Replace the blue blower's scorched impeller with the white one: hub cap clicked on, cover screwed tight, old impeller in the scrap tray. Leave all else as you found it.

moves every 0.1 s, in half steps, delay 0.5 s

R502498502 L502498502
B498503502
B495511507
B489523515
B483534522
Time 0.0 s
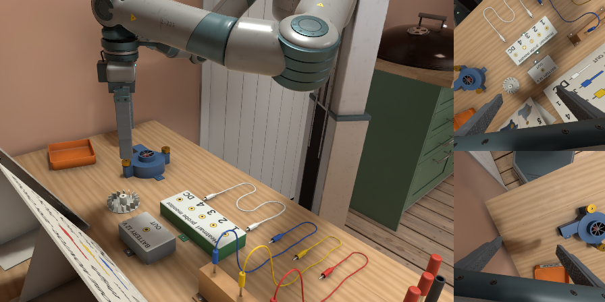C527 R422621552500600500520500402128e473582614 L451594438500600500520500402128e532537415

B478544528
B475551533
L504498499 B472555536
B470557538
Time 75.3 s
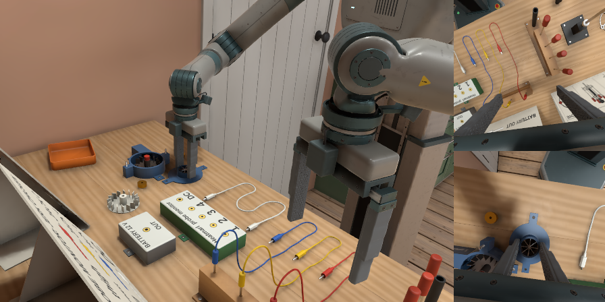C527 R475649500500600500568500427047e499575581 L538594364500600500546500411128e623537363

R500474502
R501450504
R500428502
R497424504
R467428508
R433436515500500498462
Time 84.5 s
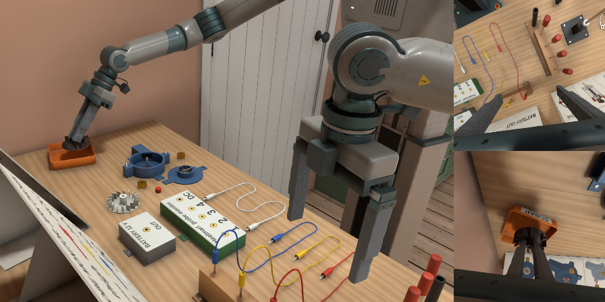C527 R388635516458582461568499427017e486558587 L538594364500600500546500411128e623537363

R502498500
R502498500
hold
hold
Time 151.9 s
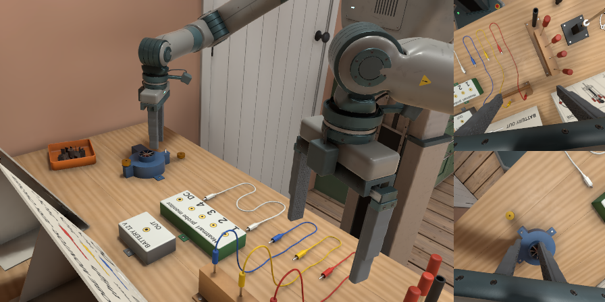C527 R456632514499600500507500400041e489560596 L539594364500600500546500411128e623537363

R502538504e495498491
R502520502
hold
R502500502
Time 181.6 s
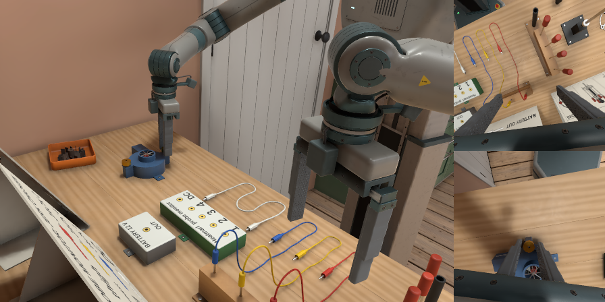C527 R458640516500600500551500414036e489560595 L539594364500600500546500411128e623537363

R502498502500348500500
R500498502500348500500
R500498502500348500500e480466488
R500498502500350500500
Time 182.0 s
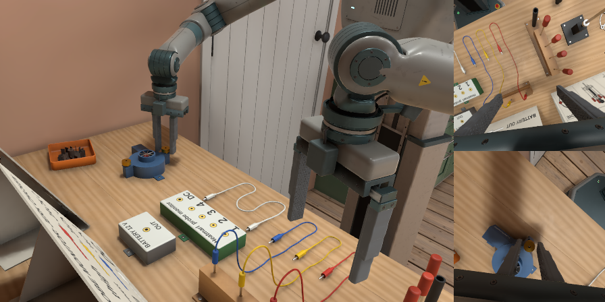C527 R458640516500600500600500493036e484552595 L539594364500600500546500411128e623537363

R500496502500350500500
R502498502500348500500
R502498502500348500500
R502498502500348500500
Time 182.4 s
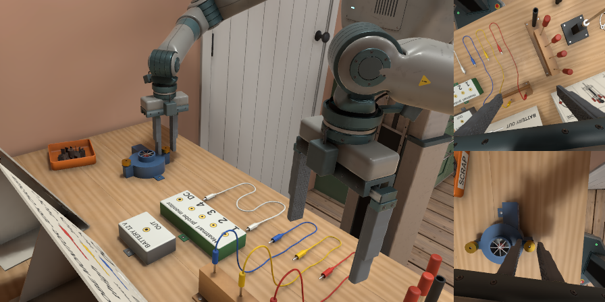C527 R458640516500600500577500563036e482549595 L539594364500600500546500411128e623537363

R500498502500348500500
R500498502500356500500
R502498502500396498500
R502498502500442500464
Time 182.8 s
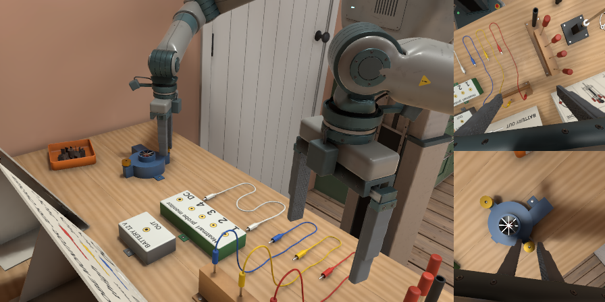C527 R458640516500600500503500600036e480544594 L539594364500600500546500411128e623537363

R502498502
hold
hold
hold
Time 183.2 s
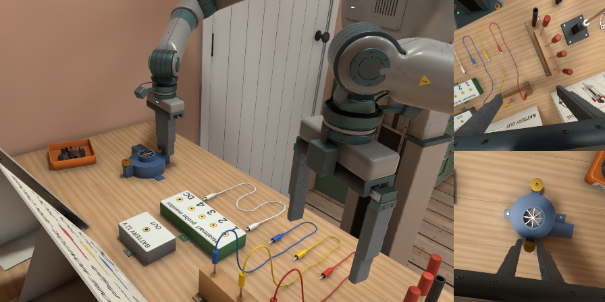C527 R458640516499600500428499569036e478540593 L539594364500600500546500411128e623537363

hold
R502498500500550500500e499502496
R502498500500598500500
R502498502500638500500
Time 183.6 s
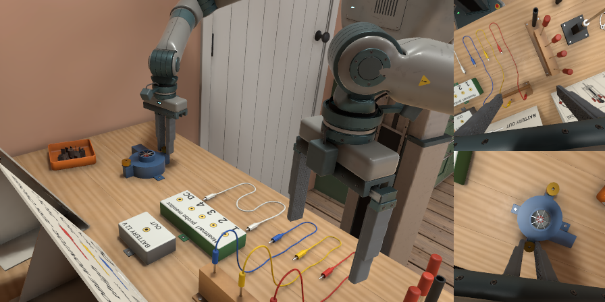C527 R458640516500600500417499556023e477539592 L538594364500600500546500411128e623537363

R502498502500652500500
R502498502500656500500
R502498502500656500500
R502498502500656500500
R502498502500656500500e514528500
R502498502500656500500
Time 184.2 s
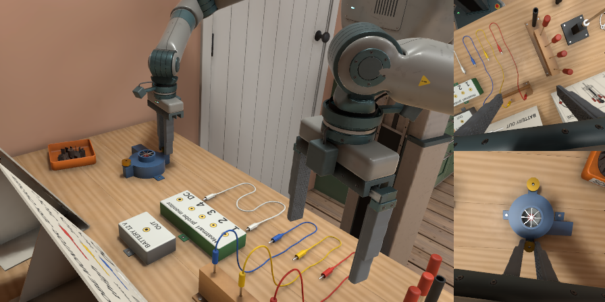C527 R458640516500600501447499585023e478540593 L538594364500600500546500411128e623537363

R502498502500658500500
R502498502500658500500
R502498502500658500500
R502498502500656500500e516530498
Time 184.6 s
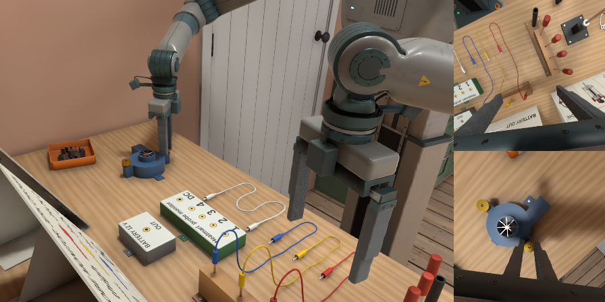C527 R458640516500600501532499595023e480545594 L538594364500600500546500411128e623537363

R502498502500656500500
R502498502500656500500
R502498502500658500500
R502498502500658500500
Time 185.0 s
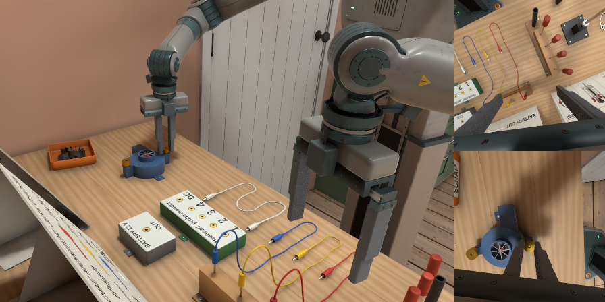C527 R458640516500600500594499535023e483550595 L538594364500600500546500411128e623537363

R502498502500656500500e523536491
R502498502500656500500
R502498502500656500500
R502498502500658500500
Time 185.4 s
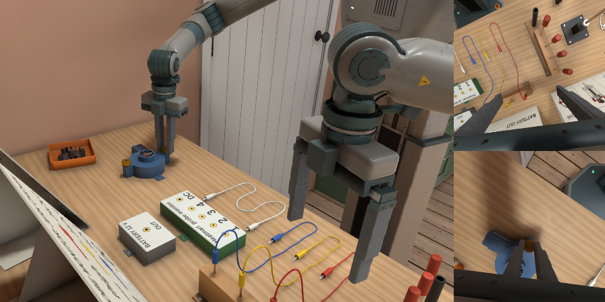C527 R458640516500600500580500440023e487557595 L538594364500600500546500411128e623537363

R502498502500658500500e528542484
R502498500500658500500
R502498502500650500500
R502498502500610500500
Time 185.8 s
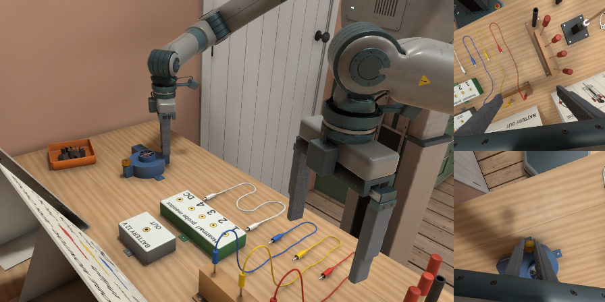C527 R458640516500600500504500400023e491563595 L538594364500600500546500411128e623537363

R500500502500564500500
hold
hold
hold
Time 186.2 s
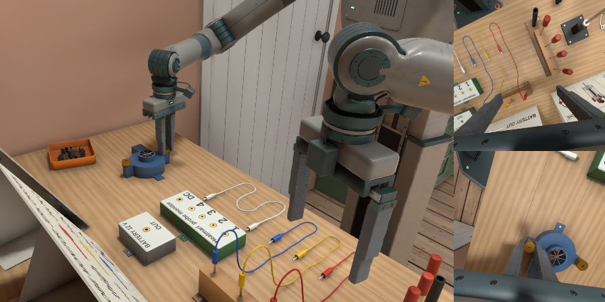C527 R458640516500600500426500432023e496570593 L539594364500600500546500411128e623537363

hold
R500500502500502500515
hold
hold
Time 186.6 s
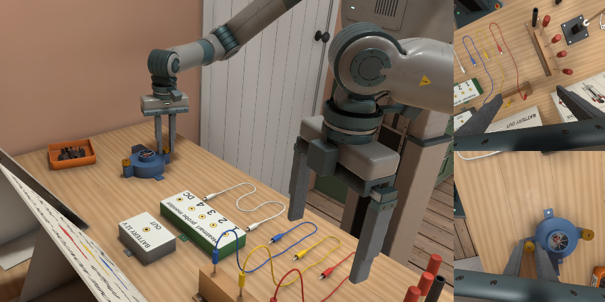C527 R458640516500600500407500464025e498572592 L539594364500600500546500411128e623537363

hold
R502478502498480500500
R502446502498442500500
R508418499498408500500e458444518
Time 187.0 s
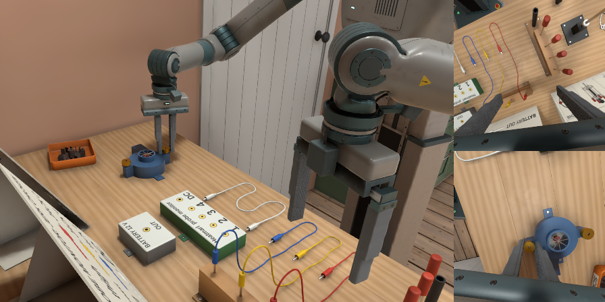C527 R458640516500600500407500465040e498573591 L539594364500600500546500411128e623537363

R519408493500386500500
R533412492500380500540
R545418486500378500540
R551424485500378500540
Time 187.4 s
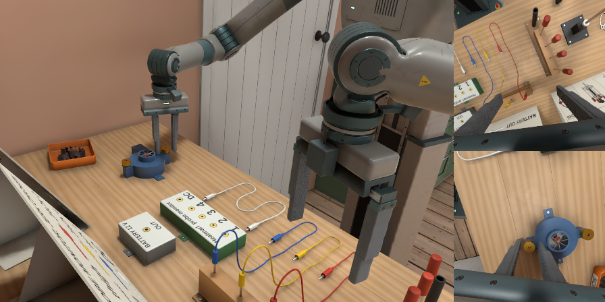C527 R458638516500600500411500455040e497571593 L539594364500600500546500411128e623537363

R556428483502378500540
R562438480502378498540
R568454477502376498513
R558470480500398498500e478472485
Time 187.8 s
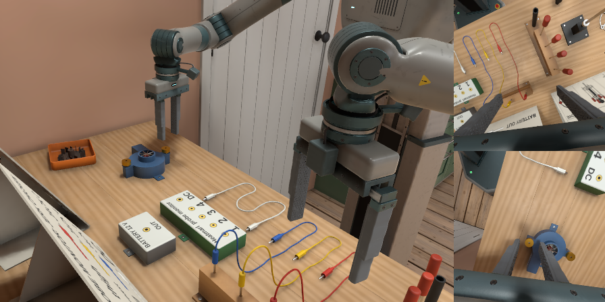C527 R461625515499600500449499414061e492563595 L539594364500600500546500411128e623537363

R539484487500434498500
hold
hold
hold
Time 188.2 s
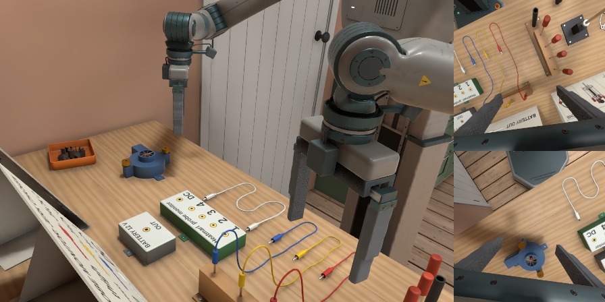C527 R470614512499600500516500401128e487556595 L539594364500600500546500411128e623537363

R502500504
hold
hold
hold
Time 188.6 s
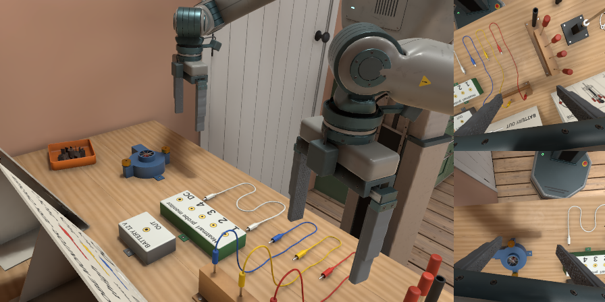C527 R476611509500600500551500414128e484553594 L539594364500600500546500411128e623537363

hold
hold
hold
hold
hold
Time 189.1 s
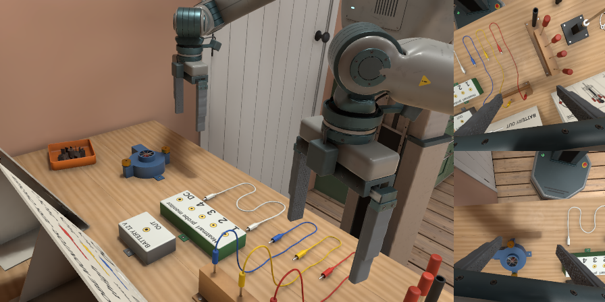C527 R476611509500600500551500414128e484553594 L539594364500600500546500411128e623537363

hold
hold
hold
hold
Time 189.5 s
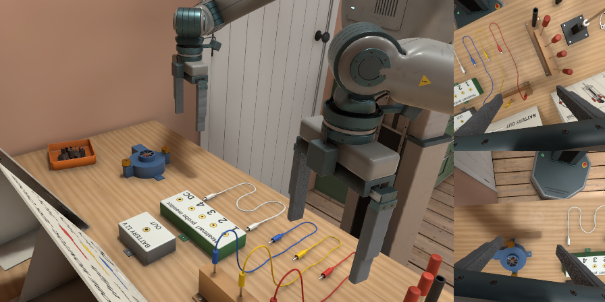C527 R476611509500600500551500414128e484553594 L539594364500600500546500411128e623537363

hold
hold
hold
hold
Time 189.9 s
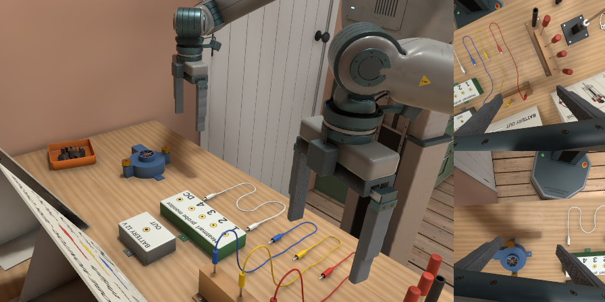C527 R476611509500600500551500414128e484553594 L539594364500600500546500411128e623537363

done
